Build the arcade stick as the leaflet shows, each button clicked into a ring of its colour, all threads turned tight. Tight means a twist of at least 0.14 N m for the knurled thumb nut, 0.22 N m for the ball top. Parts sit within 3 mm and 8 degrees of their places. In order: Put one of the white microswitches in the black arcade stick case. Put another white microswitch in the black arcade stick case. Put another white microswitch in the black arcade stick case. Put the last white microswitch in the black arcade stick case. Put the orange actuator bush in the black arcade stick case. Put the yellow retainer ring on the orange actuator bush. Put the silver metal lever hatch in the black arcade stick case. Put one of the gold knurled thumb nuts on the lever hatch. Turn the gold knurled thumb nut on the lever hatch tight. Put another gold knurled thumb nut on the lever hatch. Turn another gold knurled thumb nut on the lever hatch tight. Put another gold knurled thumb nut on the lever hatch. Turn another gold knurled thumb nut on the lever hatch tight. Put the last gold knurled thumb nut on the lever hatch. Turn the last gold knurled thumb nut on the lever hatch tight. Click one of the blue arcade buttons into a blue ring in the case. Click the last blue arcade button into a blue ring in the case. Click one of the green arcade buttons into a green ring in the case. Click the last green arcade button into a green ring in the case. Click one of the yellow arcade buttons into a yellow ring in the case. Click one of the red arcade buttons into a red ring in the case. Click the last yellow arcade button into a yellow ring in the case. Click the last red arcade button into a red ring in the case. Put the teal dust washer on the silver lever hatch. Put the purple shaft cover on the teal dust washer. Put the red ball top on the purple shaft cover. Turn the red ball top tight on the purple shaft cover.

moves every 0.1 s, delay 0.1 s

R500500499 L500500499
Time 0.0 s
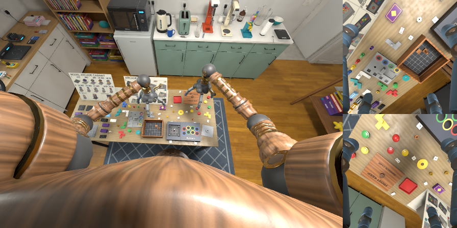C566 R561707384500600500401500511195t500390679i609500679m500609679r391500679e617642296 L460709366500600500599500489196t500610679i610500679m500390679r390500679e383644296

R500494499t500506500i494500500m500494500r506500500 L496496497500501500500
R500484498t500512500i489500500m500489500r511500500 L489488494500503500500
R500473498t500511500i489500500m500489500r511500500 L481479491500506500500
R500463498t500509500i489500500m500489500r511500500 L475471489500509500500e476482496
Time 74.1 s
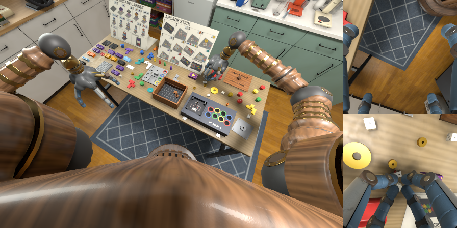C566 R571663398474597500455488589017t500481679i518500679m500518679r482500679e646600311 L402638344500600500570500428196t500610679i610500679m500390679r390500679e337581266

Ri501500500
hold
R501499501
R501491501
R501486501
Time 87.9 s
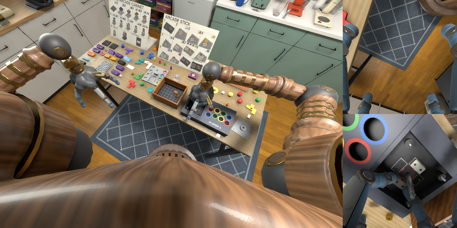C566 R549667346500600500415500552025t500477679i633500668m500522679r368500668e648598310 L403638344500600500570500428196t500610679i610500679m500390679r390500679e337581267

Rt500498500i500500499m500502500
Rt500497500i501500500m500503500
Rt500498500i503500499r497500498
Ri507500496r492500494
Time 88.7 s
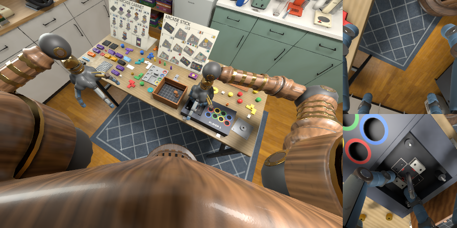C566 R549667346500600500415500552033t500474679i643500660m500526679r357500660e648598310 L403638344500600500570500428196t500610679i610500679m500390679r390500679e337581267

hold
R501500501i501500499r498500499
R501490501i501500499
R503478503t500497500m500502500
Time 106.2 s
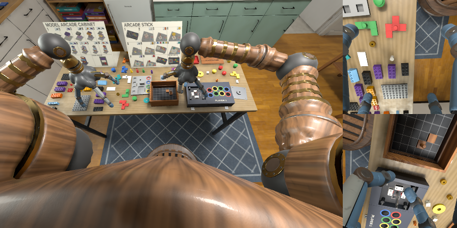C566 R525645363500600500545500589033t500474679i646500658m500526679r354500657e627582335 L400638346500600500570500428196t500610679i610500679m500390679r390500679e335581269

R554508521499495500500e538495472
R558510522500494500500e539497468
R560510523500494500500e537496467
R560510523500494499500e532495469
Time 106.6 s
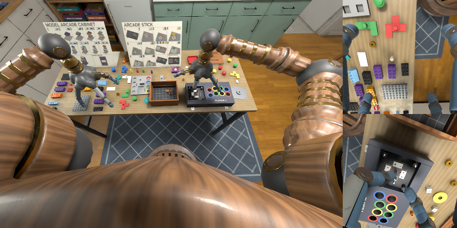C566 R549648371500600500537500593033t500474679i646500658m500526679r354500657e642581322 L400637346500600500570500428196t500610679i610500679m500390679r390500679e334581269

R560511523500494499500e529494470
R560511524500494499500e526495471
R561510524500495499500e523497472
R560510523500495499500e520497474
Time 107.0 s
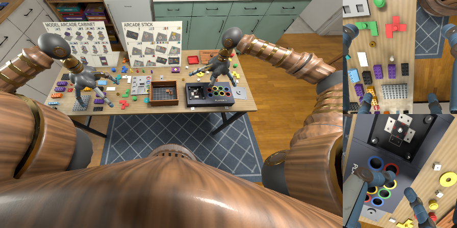C566 R572651380500600499529501596033t500474679i646500658m500526679r354500657e650580314 L400637346500600500570500428196t500610679i610500679m500390679r390500679e334581269

R560510523501494500500e518495476
R560510524501494499500e515494480
R560510524500494499500e512495483
R559510523500494499500e509496487
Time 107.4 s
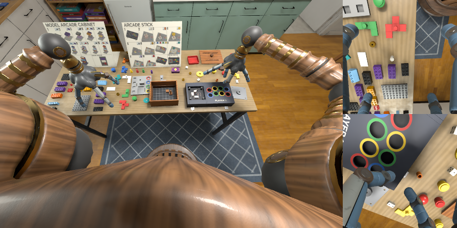C566 R603656391500600500519500598033t500474679i646500658m500526679r354500657e657579305 L400637346500600500570500428196t500610679i610500679m500390679r390500679e334581269

R556510522501494499500e508497488
R550509520501495499500e506498491
R542508517500496499500e504497494
R526512512e502500497
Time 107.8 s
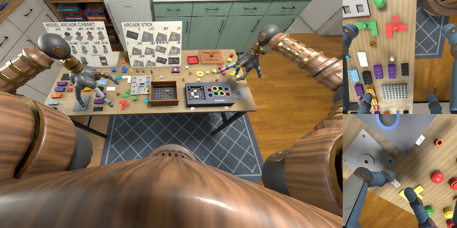C566 R624659398499600499511501599033t500474679i646500658m500526679r354500657e657580303 L400637346500600500570500428196t500610679i610500679m500390679r390500679e334581269

R512516507501499499500e503502495
R503512504e504503493
hold
hold
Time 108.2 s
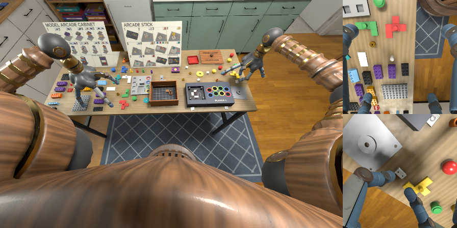C566 R632664401499600500509500600033t500474679i646500658m500526679r354500657e656581304 L400637346500600500570500428196t500610679i610500679m500390679r390500679e334581269

hold
hold
hold
R498501502
R497501502
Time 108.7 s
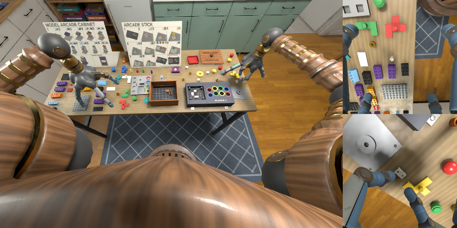C566 R632663402500600500509500600033t500474679i646500658m500526679r354500657e656581304 L400637346500600500570500428196t500610679i610500679m500390679r390500679e334581269

R498501502
hold
hold
R499510501
R499519502
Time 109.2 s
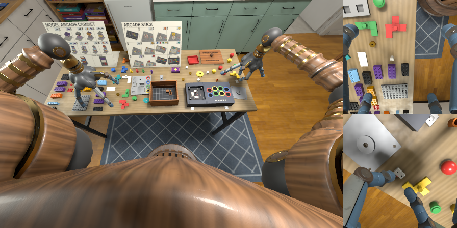C566 R632665402500600500509500600033t500474679i646500658m500526679r354500657e656582304 L400637346500600500570500428196t500610679i610500679m500390679r390500679e334581269

R499522502
R499520502
R499518501
R499516501e503502495
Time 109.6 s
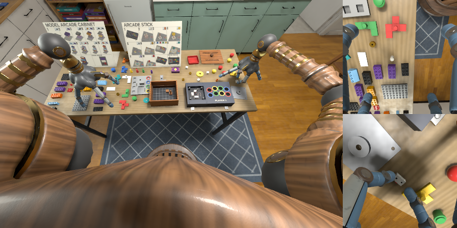C566 R631672402500600500509500600033t500474679i646500658m500526679r354500657e655586304 L400637346500600500570500428196t500610679i610500679m500390679r390500679e334581269

R500510501
R500504502500501500500
Rt500499500
Rt500506500m500495500
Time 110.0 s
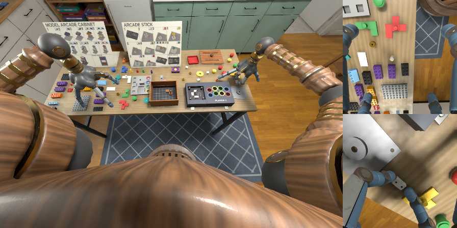C566 R632675402500600500510500600033t500474679i646500658m500526679r354500657e654587305 L400637346500600500570500428196t500610679i610500679m500390679r390500679e334581269

hold
Rm500495500
Rt500502499m500497499r501500501
Rt500503498i496500503m500495497r505500504
Rt500505498i494500505m500494497r507500506
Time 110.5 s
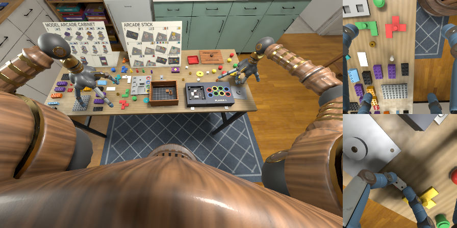C566 R631675402500600500510500600025t500478679i646500658m500523679r354500658e654587305 L400637346500600500570500428196t500610679i610500679m500390679r390500679e334581269

Ri493500506r507500506
Ri492500506r506500505
Ri493500505r507500505
hold
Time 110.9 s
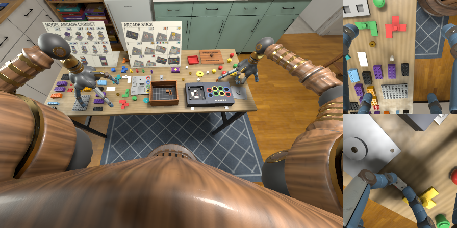C566 R631675402500600500510500600024t500479679i637500665m500523679r362500664e654587305 L400637346500600500570500428196t500610679i610500679m500390679r390500679e334581269

Ri496500502r505500503
R499501501
R499500501
R500499501
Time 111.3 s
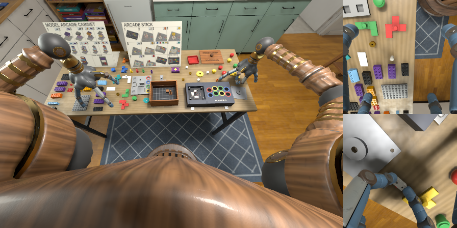C566 R631675402500600500510500600024t500479679i632500668m500523679r368500668e655587305 L400637346500600500570500428196t500610679i610500679m500390679r390500679e334581269

R500498502
R499496502
R499491501
R499483501
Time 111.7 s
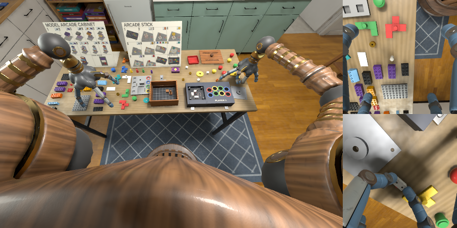C566 R631673402500600500510500600024t500479679i631500668m500523679r368500668e655586304 L400637346500600500570500428196t500610679i610500679m500390679r390500679e334581269

R497473500
R492472498499496500500e509479493
R485480495499491500500
R478490493499480500500
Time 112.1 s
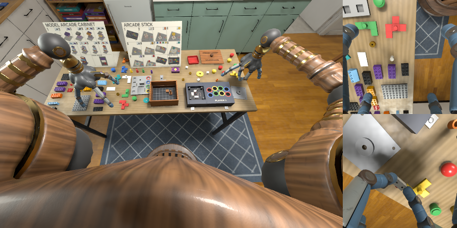C566 R629662401500600500505500600024t500479679i631500668m500523679r368500668e657580304 L400637346500600500570500428196t500610679i610500679m500390679r390500679e334581269

R474496491498464500500
R469499489498454500500e504491496
R463501486498452500500e503490498
R459501484498452500500e502489500
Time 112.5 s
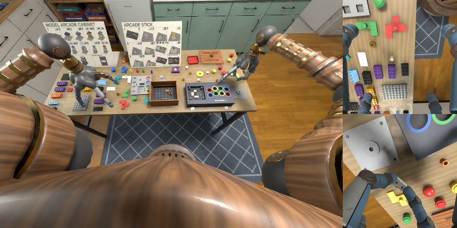C566 R617660396501600498452502588024t500479679i632500668m500523679r368500668e657578305 L400637346500600500570500428196t500610679i610500679m500390679r390500679e334581269

R458500484498452500500e501490501
R458500484497452500500e499493503
R458500484497452500500e497492506
R458500484497452501500e496490508
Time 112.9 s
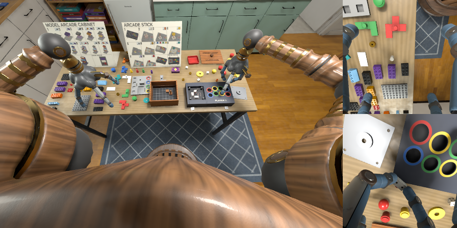C566 R599659388503600497405504532024t500479679i632500668m500523679r368500668e655575309 L400637346500600500570500428196t500610679i610500679m500390679r390500679e334581269

R458500483498452501500e496491507
R459500483498452500500e494489510
R458500484498452500500e492490512
R458501484497452500500e491490513
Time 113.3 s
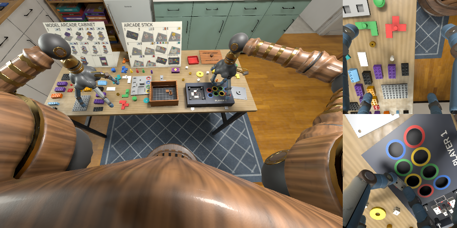C566 R581658380506600498408504460024t500479679i632500668m500523679r368500668e650571315 L400637346500600500570500428196t500610679i610500679m500390679r390500679e334581269

R458500484497452501500e488490515
R459500483498452501500e488492514
R459500483498453500500e486491516
R465500486498458500500e486491515
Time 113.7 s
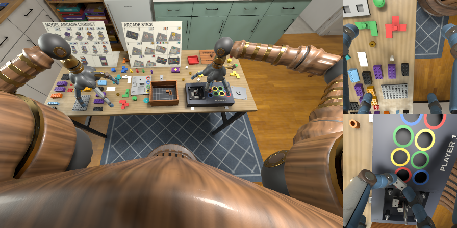C566 R563658372507600499459502409024t500479679i632500668m500523679r368500668e644568323 L400637346500600500570500428196t500610679i610500679m500390679r390500679e334581269

R475501491498466501500e493492508
R484505494499477501500
R489512496
R493513498
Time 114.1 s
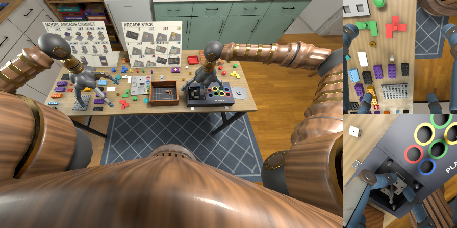C566 R554659368507600501503501400024t500479679i632500668m500523679r368500668e640568327 L400638346500600500570500428196t500610679i610500679m500390679r390500679e334581269

R497508501
hold
hold
hold
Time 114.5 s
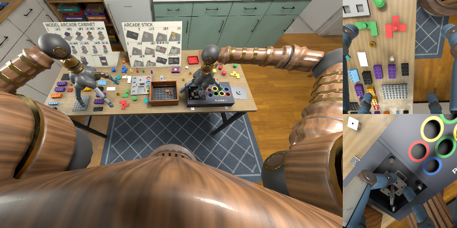C566 R552662367507600501502500400024t500479679i632500668m500523679r368500668e639570327 L400638346500600500570500428196t500610679i610500679m500390679r390500679e334581269

R500506501499499500500
R501511502499498500500
R501514502
R500514501
R500509501
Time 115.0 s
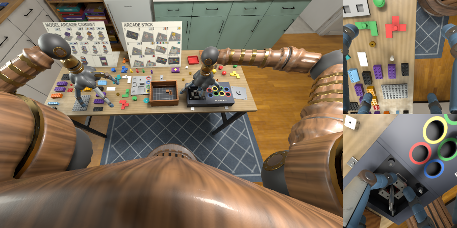C566 R553666367507600500504500400024t500479679i632500668m500523679r368500668e639572327 L400638346500600500570500428196t500610679i610500679m500390679r390500679e334581269

Rt500503498m500496498
Rt500501500m500499500
Rt500499500m500501500
R499502501t500499500m500501500
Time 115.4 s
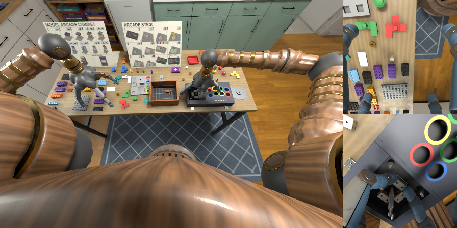C566 R553667367507600500504500400025t500479680i632500668m500523679r368500668e639573327 L400637346500600500570500428196t500610679i610500679m500390679r390500679e334581269

Rt500498500m500502500
Rt500497500m500503500
Rt500496500m500503500
Ri507500496m500501500r493500495
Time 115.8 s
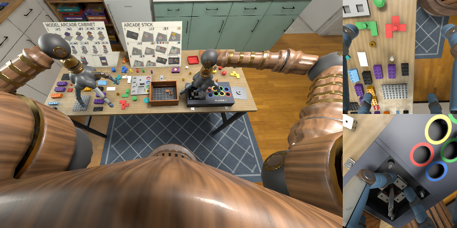C566 R553667367507600500504500400030t500476680i632500668m500526679r368500668e639573327 L400638346500600500570500428196t500610679i610500679m500390679r390500679e334581269

Rt500498499i509500494r490500493
Ri510500493r490500493
Ri508500494r492500494
Ri506500495r495500496
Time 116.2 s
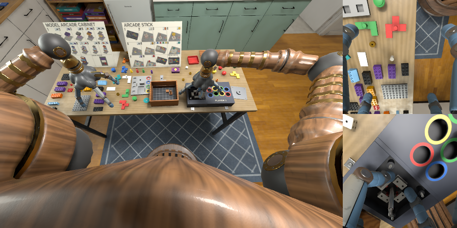C566 R553667367507600500504500400033t500473679i641500662m500526679r359500661e639573327 L400637346500600500570500428196t500610679i610500679m500390679r390500679e334581269

hold
Rr498500498
hold
R500499501
R500489501
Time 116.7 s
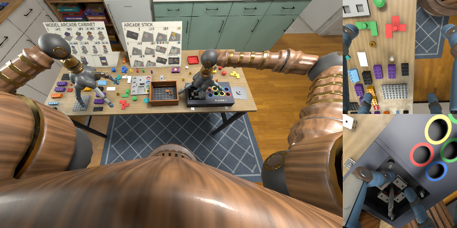C566 R553667367507600500504500400033t500473679i645500658m500526679r355500658e639573327 L400637346500600500570500428196t500610679i610500679m500390679r390500679e334581269

R499476501
R499464502e505472498
R499459501
R499464501
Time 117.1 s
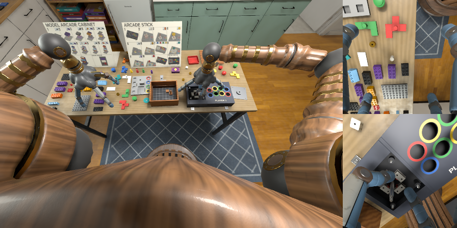C566 R553654367507600500504500400033t500473679i645500658m500526679r354500658e640563326 L400637346500600500570500428196t500610679i610500679m500390679r390500679e334581269

R499474501
R500487502
hold
hold
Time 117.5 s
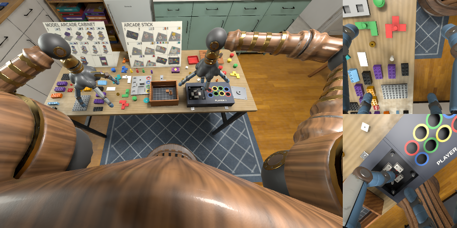C566 R553644367507600500504500400033t500473679i646500658m500526679r354500658e641560326 L400637346500600500570500428196t500610679i610500679m500390679r390500679e334581269

hold
R499502501m500501500
Rt500488504i495500503m500512503r505500504
Rt500461509i484500512m500539508r516500512
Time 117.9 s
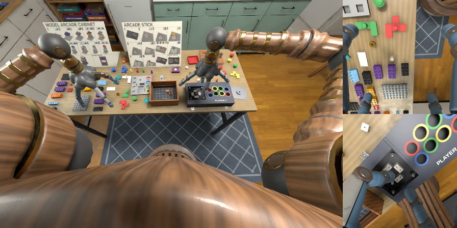C566 R553644367507600500504500400038t500471679i644500659m500528680r355500658e641560326 L400637346500600500570500428196t500610679i610500679m500390679r390500679e334581269

Rt500434504i473500517m500566504r528500518
Rt500434497i470500517m500570496r530500517
Rt500453492m500550492r522500511
Rt500476493
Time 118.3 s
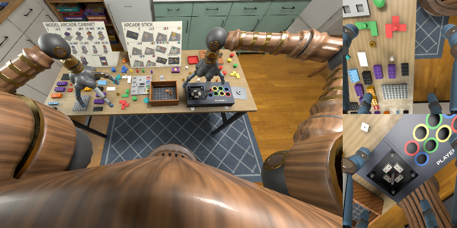C566 R553645367507600500504500400183t500398682i614500677m500600682r386500677e641560326 L400637346500600500570500428196t500610679i610500679m500390679r390500679e334581269

hold
Rt500497499
Rt500501500
R499500501t500513500i494500500m500495499r506500500
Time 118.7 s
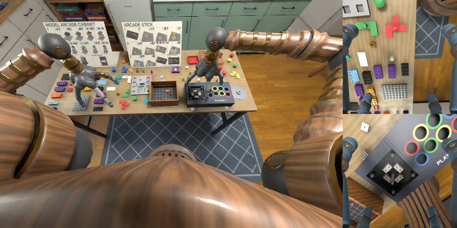C566 R553645367507600500504500400195t500388679i610500679m500609679r390500679e641560326 L400637346500600500570500428196t500610679i610500679m500390679r390500679e334581269

R499499501t500514500i488500500m500489500r512500500
R500498501t500511500i488500500m500489500r512500500
R500497502t500507500i489500500m500489500r511500500
R500497503t500505500i489500500m500489500r511500500
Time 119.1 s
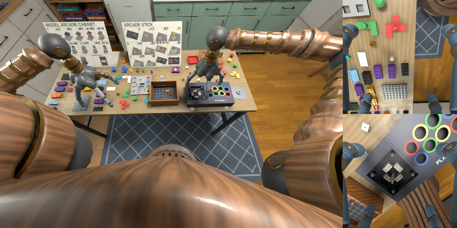C566 R553643367507600500504500400174t500404679i597500679m500597679r403500679e641559326 L400637346500600500570500428196t500610679i610500679m500390679r390500679e334581269

R501497503t500505500i489500500m500489500r511500500
R503498504t500505500i489500500m500489500r511500500
R504500505t500507500i489500500m500489500r511500500
R504502505500501500500t500507500i488500500m500489500r511500500
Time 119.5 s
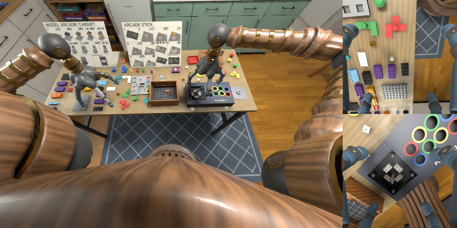C566 R554642369507600500504500400153t500411679i584500679m500583679r416500679e642558325 L400637346500600500570500428196t500610679i610500679m500390679r390500679e334581269

R503503504500504500500t500508500i488500500m500489500r512500500
R502503504500505500500t500508500i488500500m500489500r512500500e503495497
R503504506500504500500t500509500i488500500m500489500r512500500e503495497
R505504507500504500500t500509500i488500500m500488500r512500500
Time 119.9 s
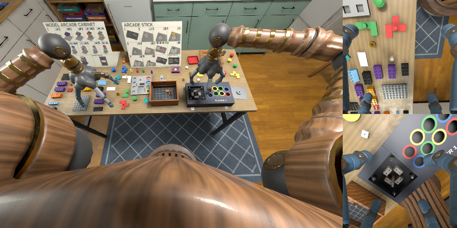C566 R556643370507600500498500400130t500421679i569500679m500571679r430500679e642558325 L400638346500600500570500428196t500610679i610500679m500390679r390500679e334581269

R506505507500504501500t500509500i488500500m500488500r512500500
R506505507501504501500t500509500i488500500m500488500r512500500
R506505508501504500500t500511500i488500500m500488500r512500500
R507505508500504500500t500512500i488500500m500487500r512500500
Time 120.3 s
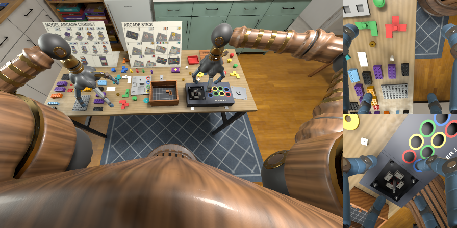C566 R559644372506600500493501400108t500431679i557500679m500558679r443500679e643560324 L400637346500600500570500428196t500610679i610500679m500390679r390500679e334581269

R507505509500504500500t500512500i487500500m500487500r513500500
R508506509500505500500t500512500i487500500m500487500r513500500
R508506509500505500500t500513500i487500500m500487500r513500500
R508506509500505500500t500513500i487500500m500487500r513500500
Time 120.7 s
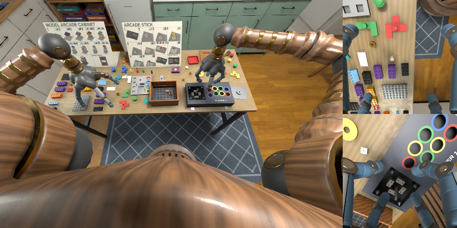C566 R563646376505600499485500401074t500448679i541500679m500541679r459500679e644561322 L400637346500600500570500428196t500610679i610500679m500390679r390500679e334581269

R508506509500505500500t500513500i487500500m500487500r513500500
R508506510500505501500t500513499i487500499m500486499r513500499
R508507510501505501500t500513499i493500499m500493499r507500499
R509507510501506500500t500513499i494500499m500493499r506500499e506496494
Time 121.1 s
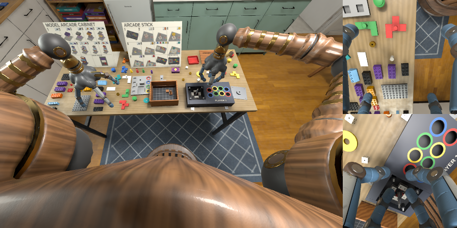C566 R566648379504600499478500402046t500463679i527500679m500528679r472500679e645563322 L400637346500600500570500428196t500610679i610500679m500390679r390500679e334581269

R509506509500506500500t500511500i497500500
R509506510500505500500t500500499i496500499m500496499r504500499
R509506510500505500500t500500499i494500498m500494498r506500498
R509506510500506500500t500503500i499500500m500499500r501500500
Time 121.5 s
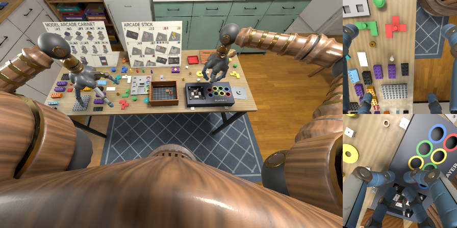C566 R570650383504600499470500405031t500472678i523500678m500523678r477500678e646563321 L400637346500600500570500428196t500610679i610500679m500390679r390500679e334581269

R508506510501506501500t500503500i498500499m500498499r501500499
R506505508501504500500t500503500i499500499m500499499r501500499
R503503504t500500501i502500501m500502501r498500501
R500502502500500500500t500500501i500500501m500500501r499500500
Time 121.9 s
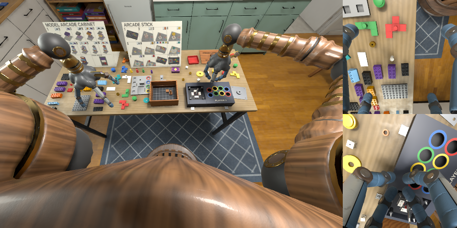C566 R573651386503600500463501407026t500475678i520500677m500520677r479500677e646565320 L400637346500600500570500428196t500610679i610500679m500390679r390500679e334581269

Rt500501500i498500500m500498500r501500500
Rt500502500i502500501m500502501r499500501
R501502503500501500500t500503499i498500499m500498499r502500500
R505504507500504500500t500501500i503500501m500503501r498500501
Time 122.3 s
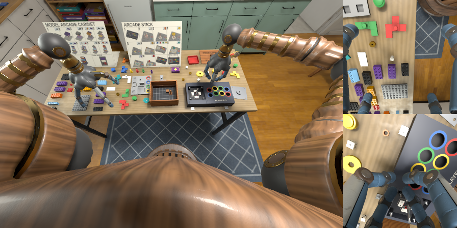C566 R574651387503600500463501407025t500477678i521500678m500521678r478500678e647565320 L400637346500600500570500428196t500610679i610500679m500390679r390500679e334581269

R508506510500505500500
R509507510500505500500
R509507510500505500500
R508506509500506500500
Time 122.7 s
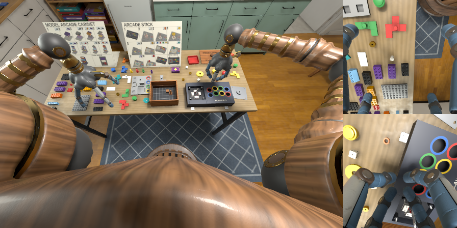C566 R578654390503600499456501410026t500477678i523500679m500523679r477500678e647567319 L400637346500600500570500428196t500610679i610500679m500390679r390500679e334581269

R508506509500506501500
R508506510501505501500
R508506510501505500500e503496497
R508506509500505500500
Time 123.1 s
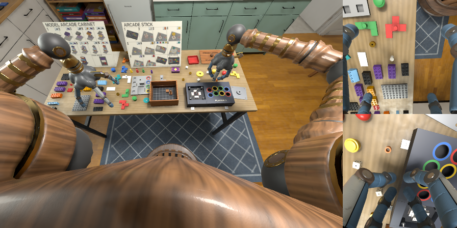C566 R582656394502600500448501414027t500477678i523500679m500523679r477500678e647569319 L400637346500600500570500428196t500610679i610500679m500390679r390500679e334581269

R507505508500504500500
R507505508500504500500
R506505508500504500500
R506505508500504500500
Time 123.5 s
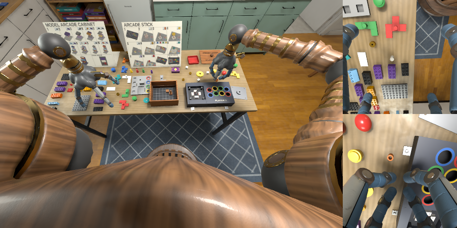C566 R585657397501600499443500418027t500477678i523500679m500523679r477500678e647570319 L400637346500600500570500428196t500610679i610500679m500390679r390500679e334581269

R506505508501504500500
R505505507501504500500
R505505506500503500500
R505504506500503500500
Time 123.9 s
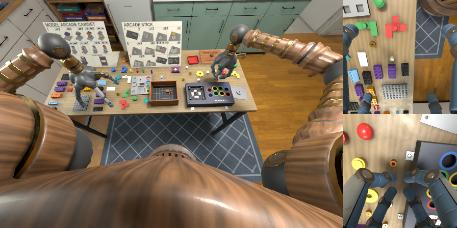C566 R588659399501600500438500421027t500477678i523500679m500523679r477500678e647571319 L400637346500600500570500428196t500610679i610500679m500390679r390500679e334581269

R504504506500503500500
R504504506500503500500
R504504506500503500500
R504503505500502500500
